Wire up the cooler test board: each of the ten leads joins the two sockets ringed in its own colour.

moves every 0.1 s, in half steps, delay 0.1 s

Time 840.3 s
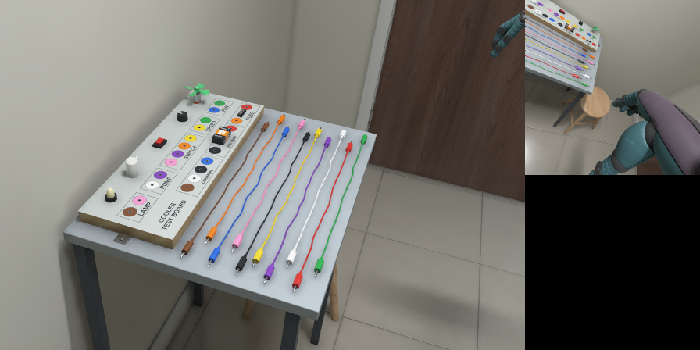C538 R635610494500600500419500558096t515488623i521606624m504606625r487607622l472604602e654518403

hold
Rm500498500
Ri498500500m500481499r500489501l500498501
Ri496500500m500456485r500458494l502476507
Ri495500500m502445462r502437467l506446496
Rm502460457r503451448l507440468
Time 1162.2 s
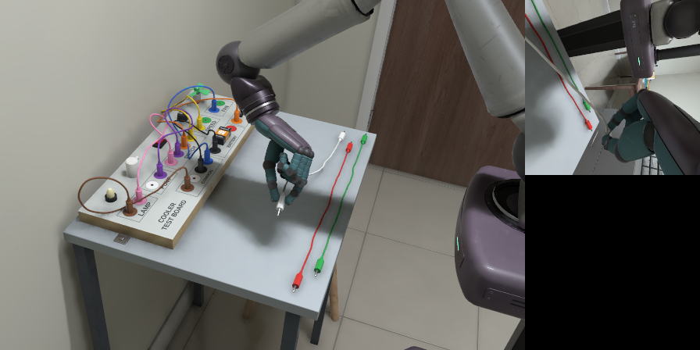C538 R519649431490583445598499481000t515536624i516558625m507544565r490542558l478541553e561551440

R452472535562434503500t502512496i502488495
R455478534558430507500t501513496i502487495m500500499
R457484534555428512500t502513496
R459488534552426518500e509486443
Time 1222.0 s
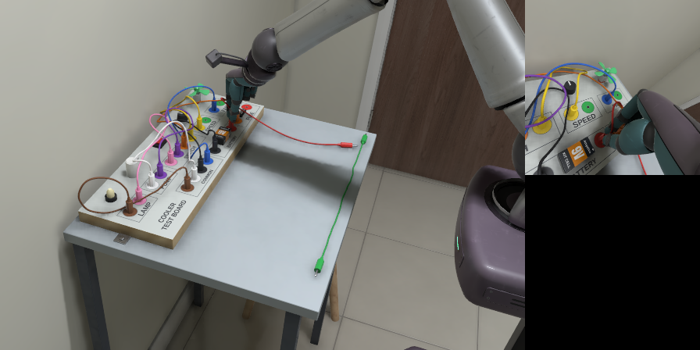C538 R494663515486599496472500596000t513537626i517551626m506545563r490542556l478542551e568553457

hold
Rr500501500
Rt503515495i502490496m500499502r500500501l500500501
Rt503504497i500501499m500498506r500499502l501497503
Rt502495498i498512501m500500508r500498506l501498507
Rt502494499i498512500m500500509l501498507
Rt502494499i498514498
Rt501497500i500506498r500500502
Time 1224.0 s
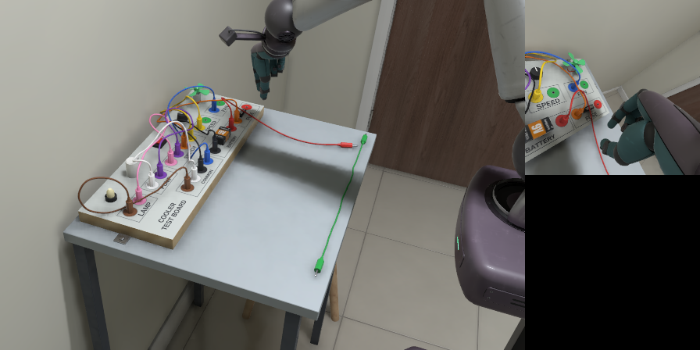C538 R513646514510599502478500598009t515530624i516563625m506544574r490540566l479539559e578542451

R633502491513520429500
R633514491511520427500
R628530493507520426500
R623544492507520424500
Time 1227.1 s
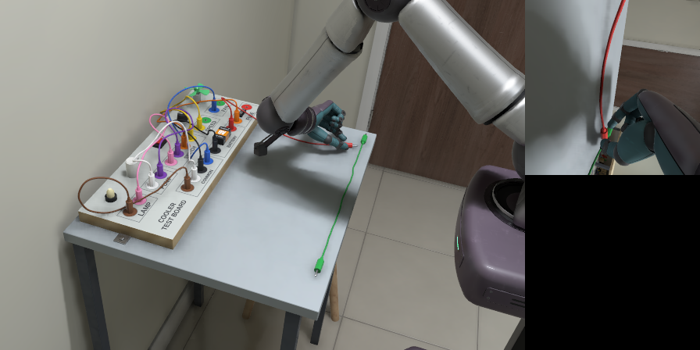C538 R558675512583556499502498600009t515530624i516563625m506544574r490540566l479539559e553569456

hold
hold
R502498500t501501500
hold
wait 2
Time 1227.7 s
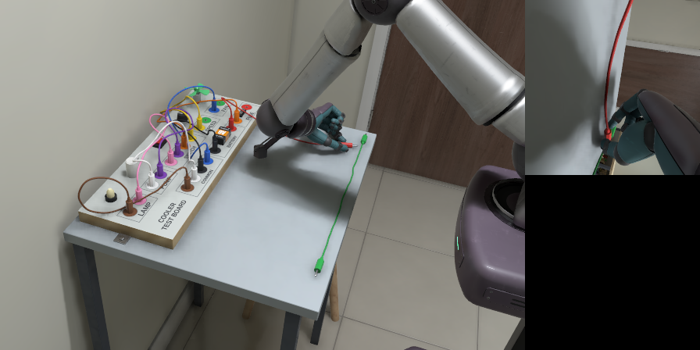C538 R558676512583556499502498600008t514531624i516563625m506544574r490540566l479539559e553569456

Rt501500500
hold
Rt501505500i500496500
hold
Rt500505500i500496500
Rt500505500i500496500
Rt500503500i500495500
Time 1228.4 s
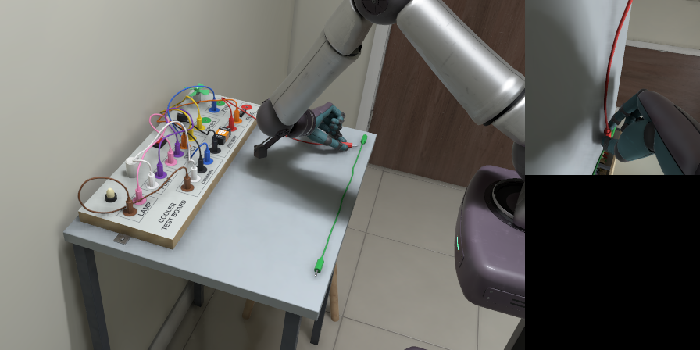C538 R558676512583556499502498600003t515534624i516560625m506544574r490540566l479539559e553569456

Rt501504499i501496499
Rt501509496i501491496m500499497r500500498l500501498
Rt502514494i502487494m500500497r500500497l501500497
Rm500500497l501501497
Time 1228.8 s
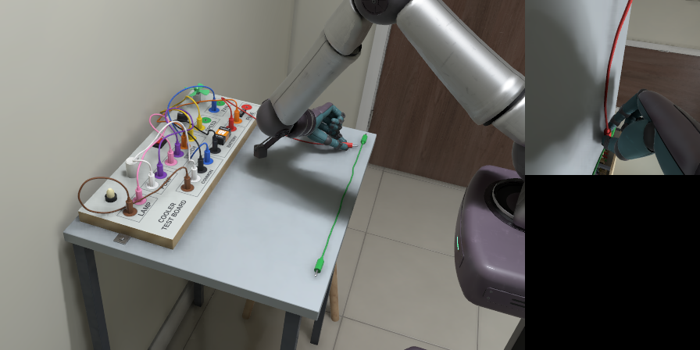C538 R558676512583556499502498600000t515536625i516558625m506544574r490540565l478539559e553569456

Rt501514496m500500497r500500497l501501498
Rm500500497r500500497l500500498
Rm500500497r500500497l500500498
hold
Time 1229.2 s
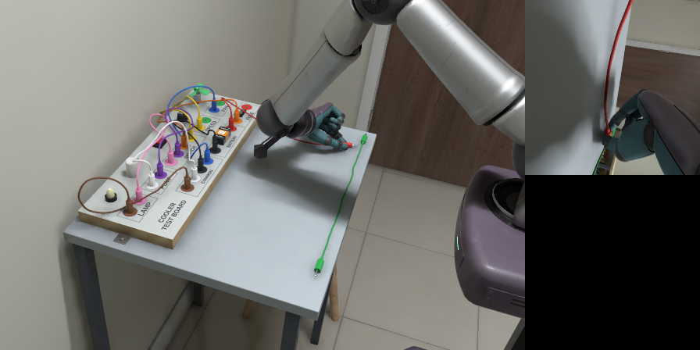C538 R558676512583556499502498600000t515537624i516558625m506544569r490540561l479540555e553569456

Rt502514495i502487496m500500497r500500497l500501498
R502496500
R502482500
R502462500t502513495m500500497r499501498l500501498
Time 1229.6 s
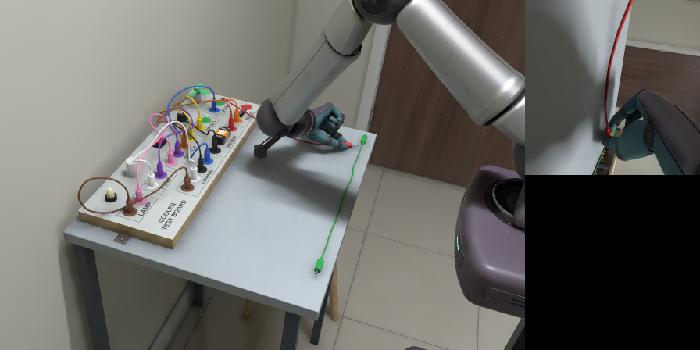C538 R558676512583556499502498600000t515537624i516558625m506544566r491540558l479541553e553569456

R500436500
R493412503499500504500
R482392510499500518500m500501499r500502499
R467380519499500534500e578406479
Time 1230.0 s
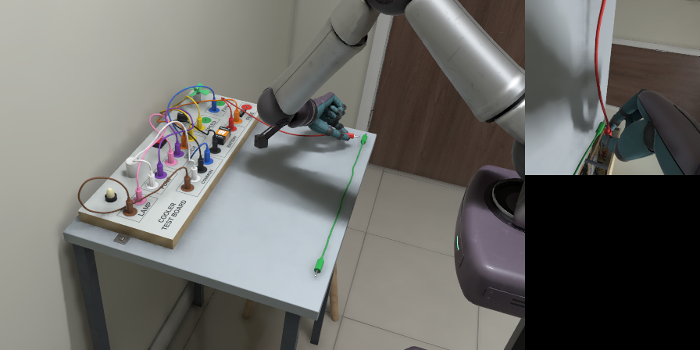C538 R558668512583556499502498600000t515537624i516558625m506544564r490541556l478542551e556563454

R449386529500502555500e591406483
R438402537502502569500
R425424543502502579500
R420442547502502583500
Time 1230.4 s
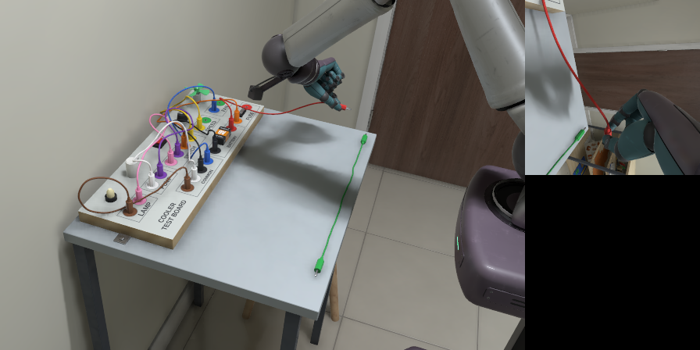C538 R550651516566575499503499600000t515537624i516558625m506545563r490543556l478542551e569549451

R416458548502502585500
R416470548503502587500
R414482548503502587500
R414492548503502587500
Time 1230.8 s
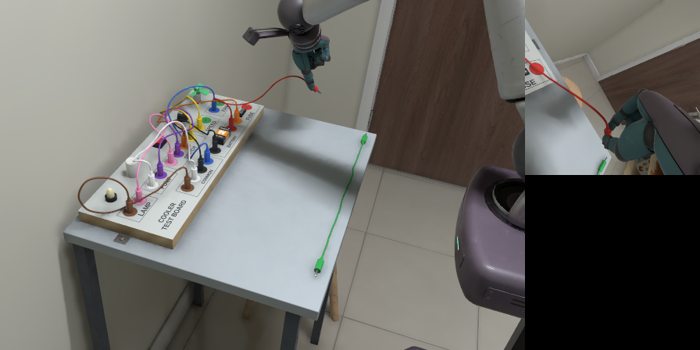C538 R535644523525597499504500600000t515537624i516558625m506545563r490543556l478542551e580542451

R414504550504502585500
R414516550505502586500e492516525
R418532547504502580500e457532518
R423548541503502573500
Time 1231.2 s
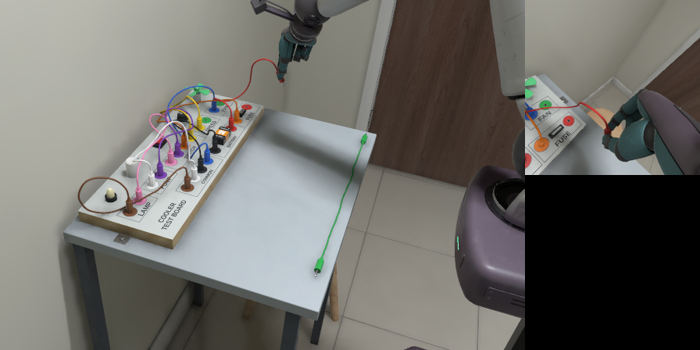C538 R521643530483599500505500600000t515537624i516558625m506545563r490543556l478542551e583541454

R437566531502502555500
R452578521501500535500
R470578512502500516500
R487568506e411570475
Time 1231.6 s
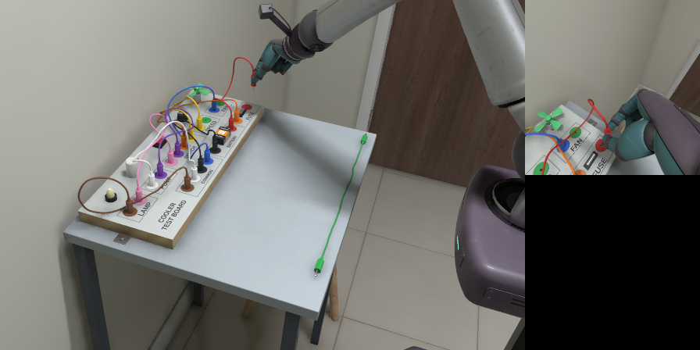C538 R507651537448585502506501600000t515537624i516558625m506545563r490543556l478542551e568550453

R496546501e438550479
Re466528485
hold
hold
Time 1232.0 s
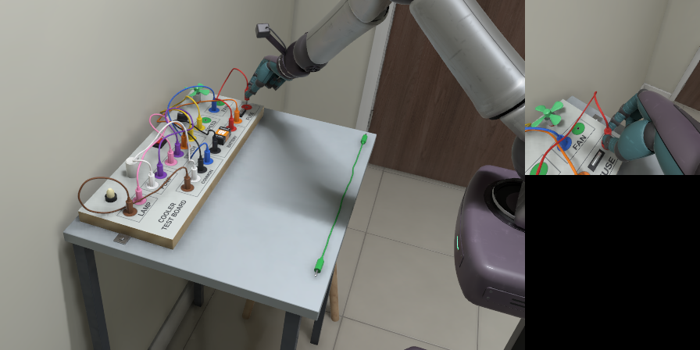C538 R504661539444583503506501600000t515537624i516558625m506545563r490543556l478542551e557559450

hold
hold
Rt503514495i503485494
R504504499504500501500t503515495i503484494
R504508499508500501500
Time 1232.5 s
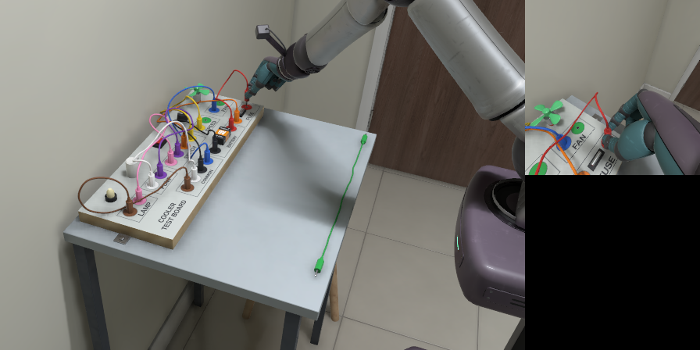C538 R504662538444583503506501600000t515537624i516558625m506545563r490543556l478542551e557560450

R502508498510500501500
R500506498
R500506500
R502508500
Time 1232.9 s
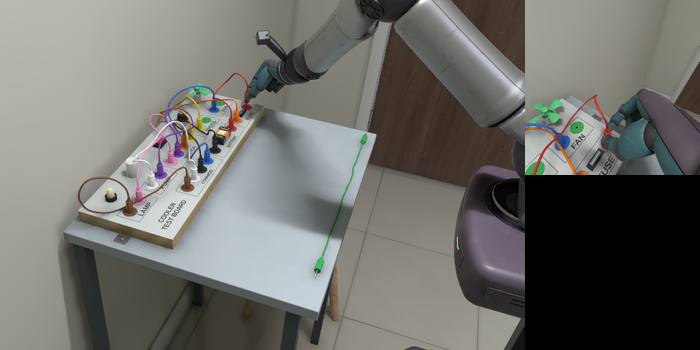C538 R504663538444582506506496600000t515537624i517558625m506545563r490543556l478542551e551564445

R502508500
R502510498
R502512498
R502514498
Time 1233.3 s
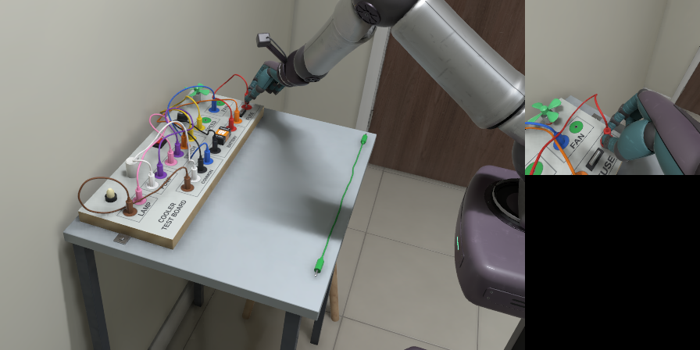C538 R504664539443582507506496600000t516537624i517558625m506545563r490543556l478542551e550565444

R502514498
R502498500
R500496500
hold
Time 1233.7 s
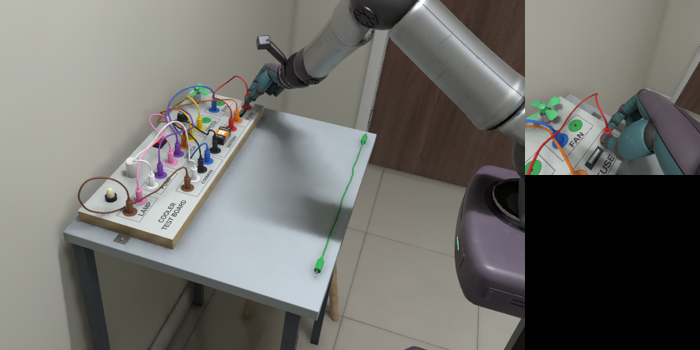C538 R504665539444582507506496600000t516537624i517558625m506545563r490543556l478542551e549566444

hold
hold
hold
R502496498500500500500t501512496i501488495
R502498498t500504499i500496499
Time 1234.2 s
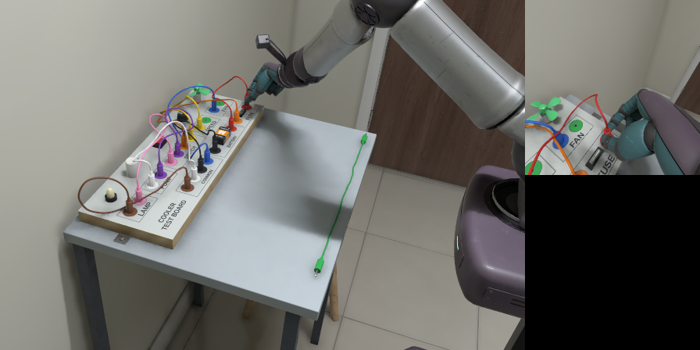C538 R504665539444582507506496600000t516537624i516558625m506545563r490543556l478542551e550566444

Rt500499500i500501500
R502498498500500498500t501497500i501503500
R498496500496500483500t501497500i501503500
R494488501495500467500i500502500
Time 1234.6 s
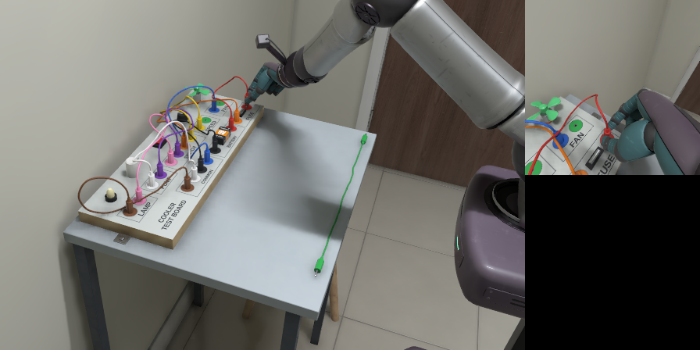C538 R504665538444583507506496600004t516534624i516560625m506545563r490543556l478542551e550566444

R491478505495502453500e599442594
R491470505493500448500e592460590
R491468503494500447500t499499500m500500503r500498503l500499501e564486574
R492474501492500448500m500501504r500497503
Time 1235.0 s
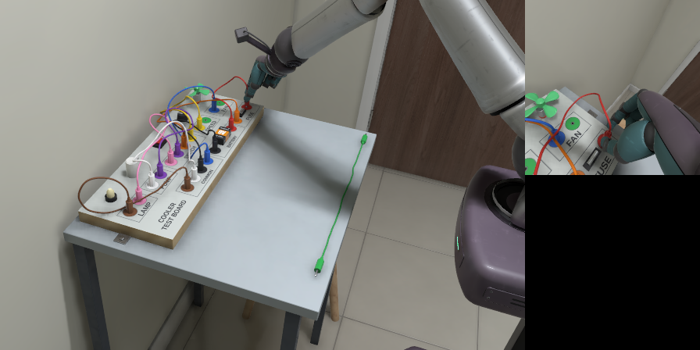C538 R503663539466594504506498600006t516533624i516562626m506545563r490543556l478542551e562558456

R494484499493500463500i499500500m500498506r500497503l501497503
R498492498t500499500m500499504r500500505l501499505
Rr500500504
Rm500500502l500500502
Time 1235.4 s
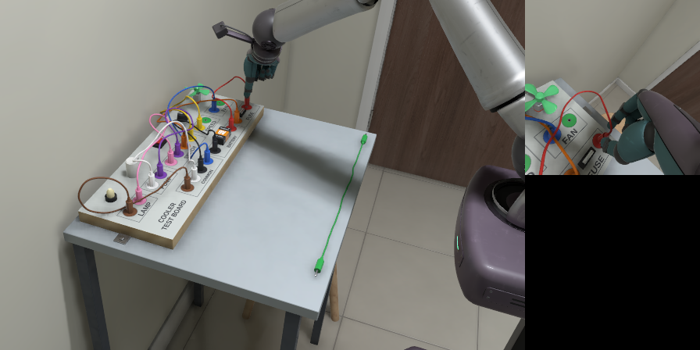C538 R503660539486599501506500600006t515532624i515562626m506544569r490540561l479539555e566559463

Rm500500502r500500502l500500502
Rm500500502r500500502
R502500498t500505500i501495500m500500504r500500503l500500503
R502504498
Rt500505500i501494500
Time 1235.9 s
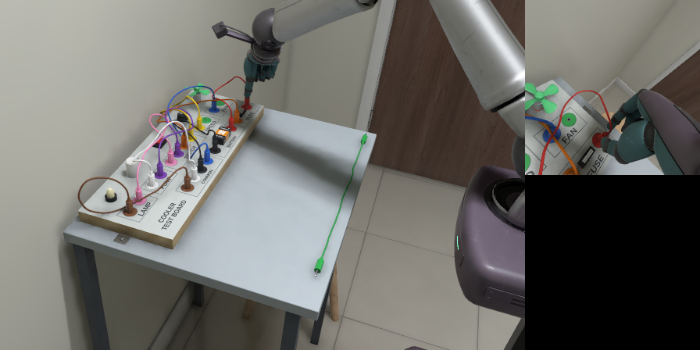C538 R503661539486599501506500600003t515534624i516560626m507544573r490540565l478539559e566559463

Rt500504500i500494500
R502500500t500504500i500494500
Rt500504500i500497500
R502504500t500505499i501493498m500500499
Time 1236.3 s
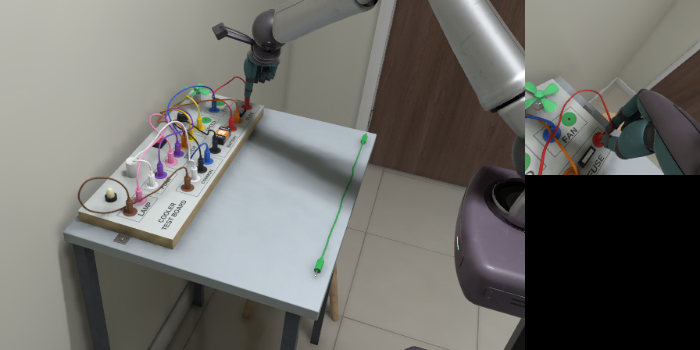C538 R503661539486599501506500600000t515537625i516555626m507544574r490540566l478539560e566559463

R502512498t501510497i502488496m500500497r500501498l501500498
R502514498t501514495i503484494r500500497
Rm500500497r500500497l501501497
R502512498m500500497r500500497
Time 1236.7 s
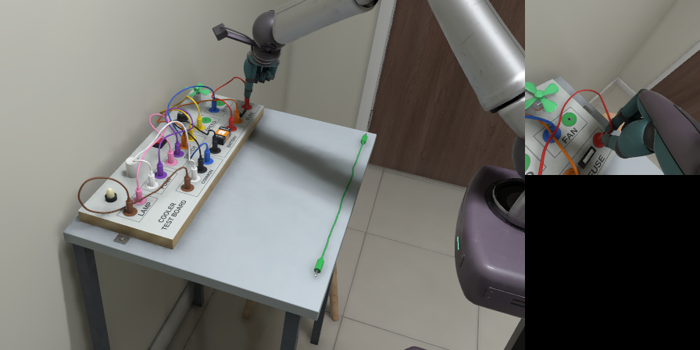C538 R503662539485599501506499600000t515538625i517553626m507544572r490540564l479539558e566559463

Rm500500497r500500497l501500498
Rm500500497r500500497l500500498
R504510499498502498500
Rm500500497r500500497l500500498
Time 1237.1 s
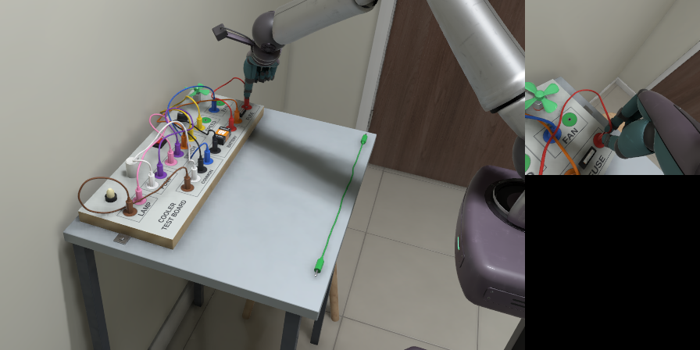C538 R503662539485599501506499600000t515538625i517553626m507544568r490540560l479540555e565560463

hold
Rm500500497r500501498l500501498
hold
R503516496
R503524496m500501498r499501499l500501499
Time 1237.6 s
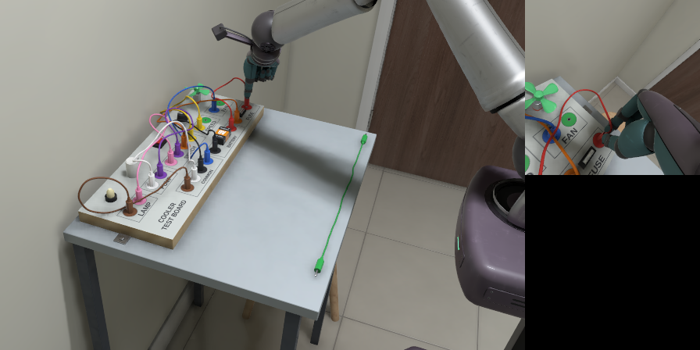C538 R503662539486599501506500600000t515538625i517553626m507544564r490541558l479541552e565560463

R503530496
R505536497
R505540497r500501499l500500499
R505544497
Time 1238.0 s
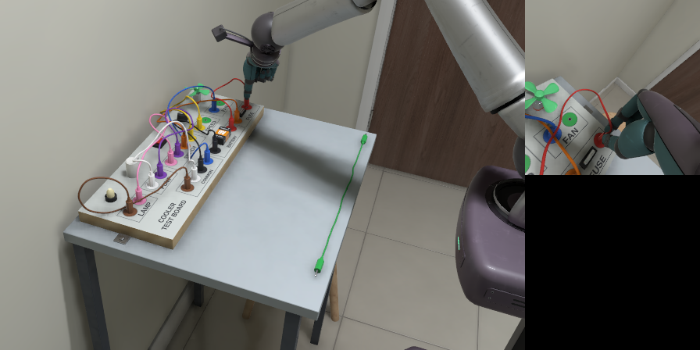C538 R503662539485599502506499600000t515538625i517553626m507545562r490541557l478542552e565560463

R505538497
R505534497
R503520496
R503506496
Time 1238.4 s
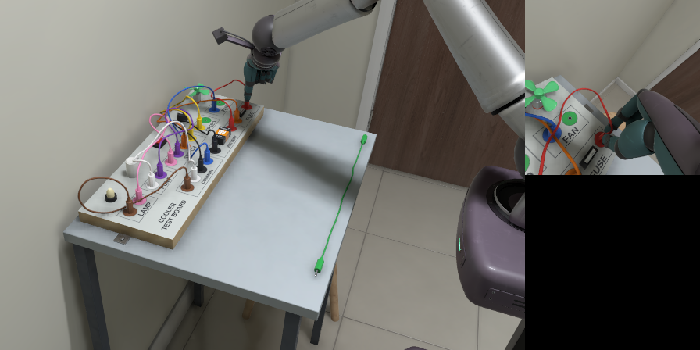C538 R503663539485599502506499600000t515537625i517552626m507545562r490542556l478542551e564561463

R503504496
R502504498
hold
hold
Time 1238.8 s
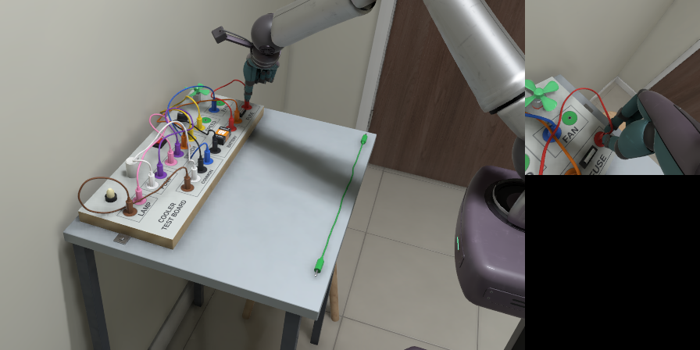C538 R503663539486599501506500600000t514537625i517552626m507545562r490542556l478542551e565560463

hold
R502498498
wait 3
Rt501513496i501488496m500500501r500501500
Rt501507498i500495498m500499504r500500503l501499502
Rt501497499i499505499m500499506r500499504l500499504
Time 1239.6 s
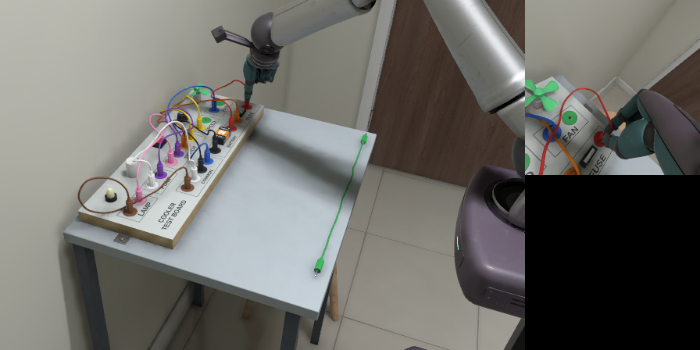C538 R503663539486599501506500600000t514538625i517553626m507545562r490542556l478542551e565560463

Rt501493500i499511500m500498508r500498508l501498507
Rt501493500i499511499m500500506r500499504l501498506
Ri499509499m500500502l501499504
R502498500t500499500i499503500m500500502r500500502
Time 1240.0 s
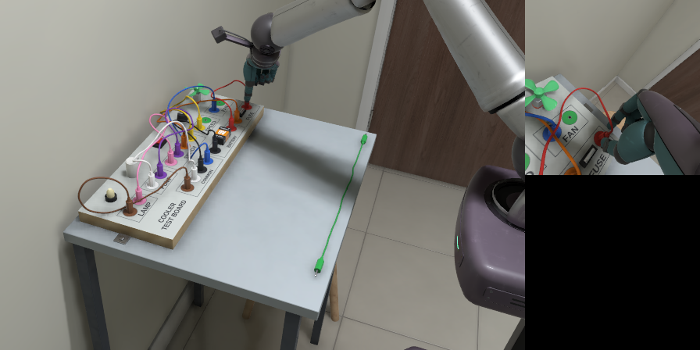C538 R503663539486599501506500600007t515531625i516562625m507544572r490541563l479539558e565560463

Ri499500501m500500502l500500501
R502494500r500500502
R503482496i500499500m499500502r500500502
R506462489
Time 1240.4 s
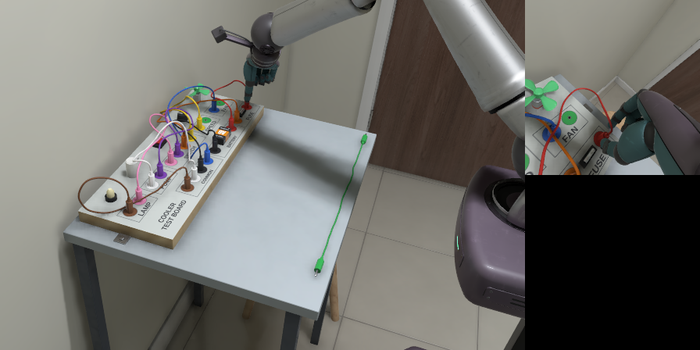C538 R503663539487599501506500600008t515531625i515564626m507544573r490541565l479539559e565560463

R512440473
R520426448500510500500
R529428415500528500500
R535438386500546498500
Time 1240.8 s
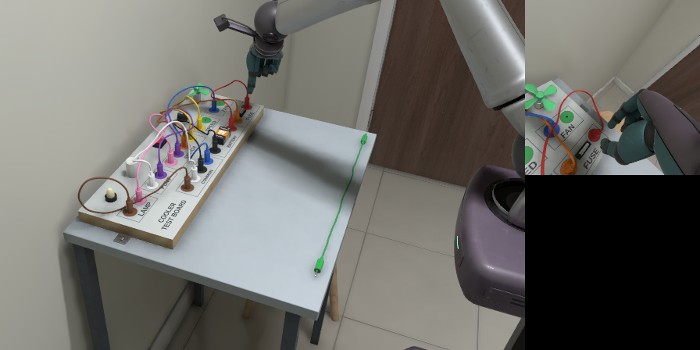C538 R505654534486599501509500600008t515531625i515563626m506543575r490541566l479539559e568555459

R538452366499562494500e497458411
R541464359496572487500e489474424
R541476357491578480500e482492443
R540484356485578476500
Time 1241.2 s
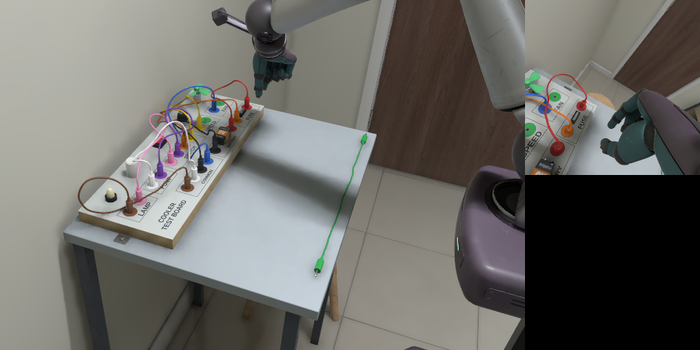C538 R511646514490599504541500591008t515531625i515563626m506543575r490541566l479539559e569546445

R537490358480578473500
R537492360476576472500
R539496362472576474500
R541500362467574477500
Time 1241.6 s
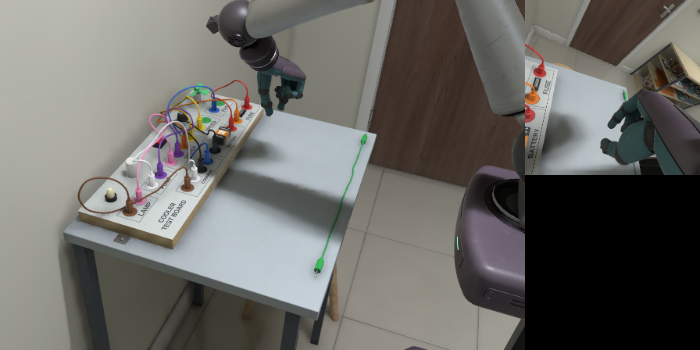C538 R517645494503600497572500569008t515531625i515563626m506543575r490541566l479539559e565547438

R542502365463574478500
R542506365458572482500
R542510367454570485500e504504525
R544514367451570489500
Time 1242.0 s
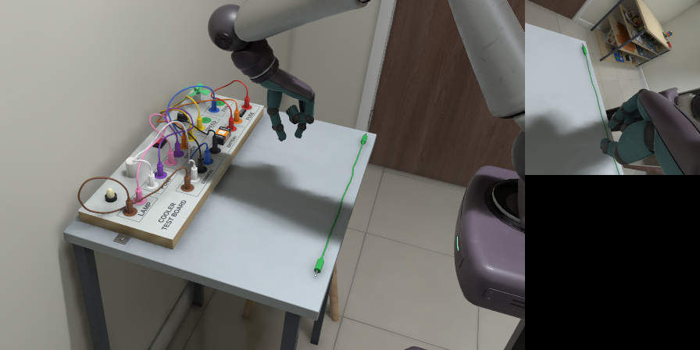C538 R525645468509596473595500530008t515531625i515563626m506543575r490541566l479539559e562549438

R544518367448568494500
R546524367446566498500
R546532365443562504500
R548542368442556508500
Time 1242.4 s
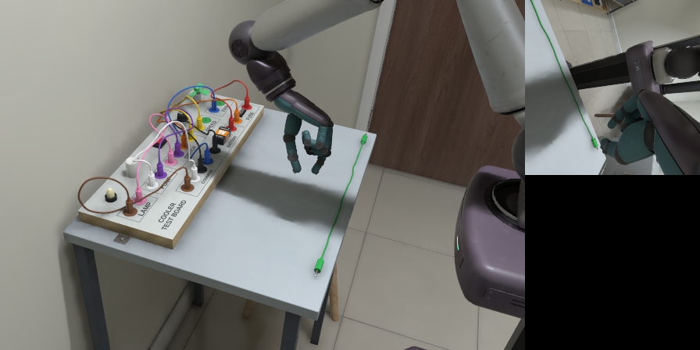C538 R531648445497584446600499493008t515531625i515563626m506543575r490541566l479539559e566547442

R546560369440542511500
R539578385446530512500
R529594411458516512500
R519596442473508508500
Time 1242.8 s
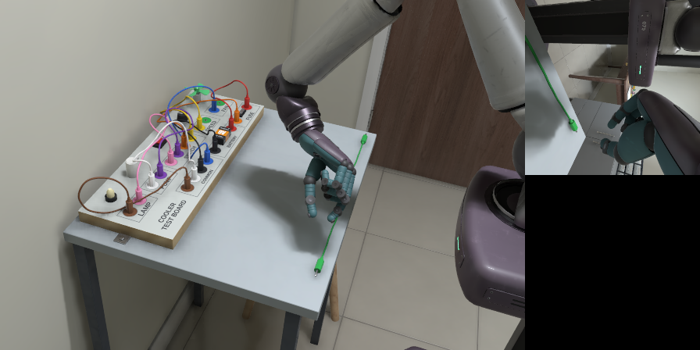C538 R538657424478563426596499471008t515531625i515563626m506543575r490541566l479539559e567548447

R513586470
R508566487
R505540497
hold
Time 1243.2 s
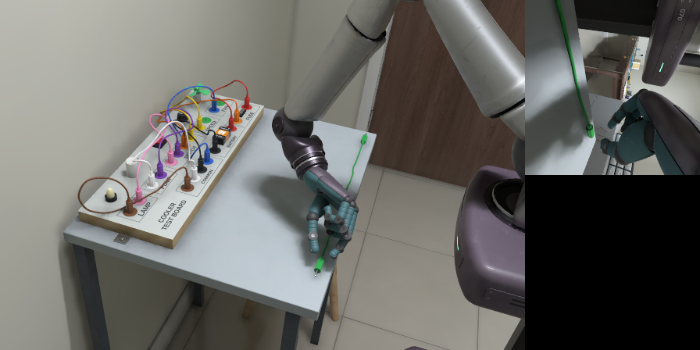C538 R539670419475556421595498469008t515531625i515563626m506543575r490541566l479539559e560558453

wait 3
R500500500
R500504500500502500500
R498508500500504502500
R498512500
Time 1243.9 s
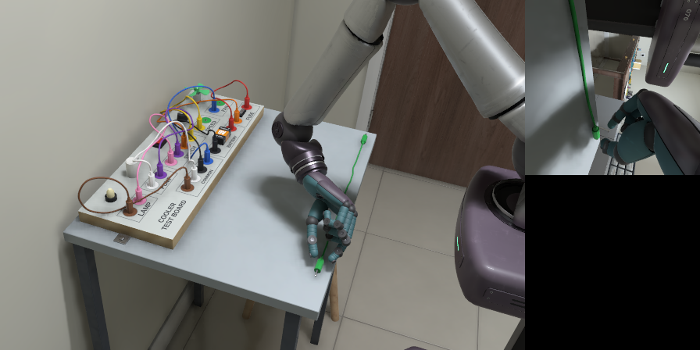C538 R539672419475556421595498469008t515531625i515563626m506543575r490541566l479539559e558560454

R500514500
R500514500
R500514500
R502514500
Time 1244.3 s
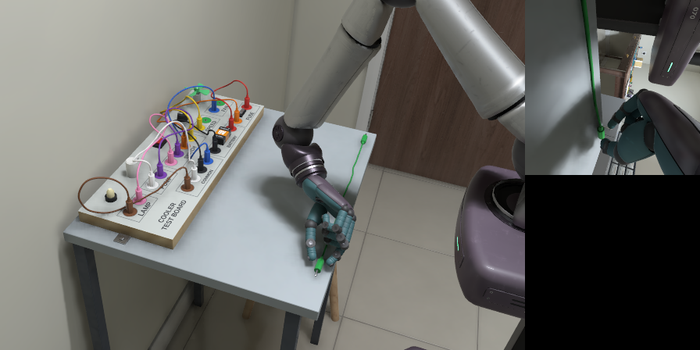C538 R539674419474556421595499468008t515531625i515563626m506543575r490541566l479539559e558562455

R502514500
R502512500
hold
hold
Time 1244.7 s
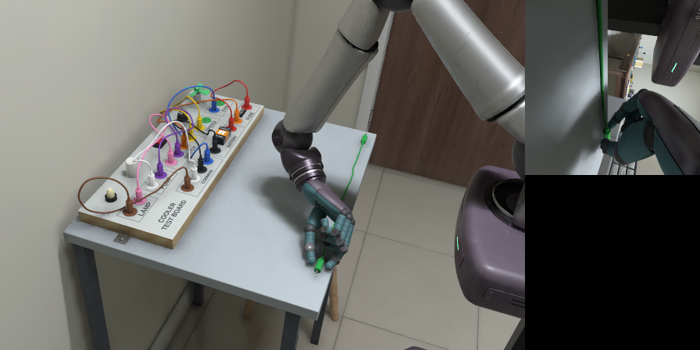C538 R539676419474556421595499467008t515531625i515563626m506543575r490541566l479539559e556564455

R502498500
hold
Rt501500500
hold
Rt502500500
hold
Rt501505500i501495500
Ri501494500
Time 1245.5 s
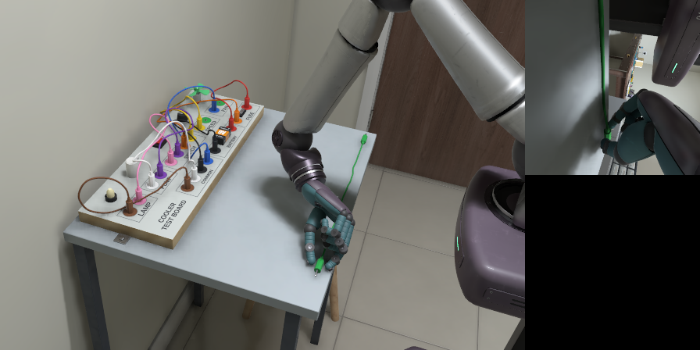C538 R539676419474556421595499467008t515531624i515563626m506543575r490541566l479539559e556564455

Rt500505500i500494500
Rt500505500i500493500
Rt500502499i500496499
Rt501507498i501492497m500500498r500500498l500500499
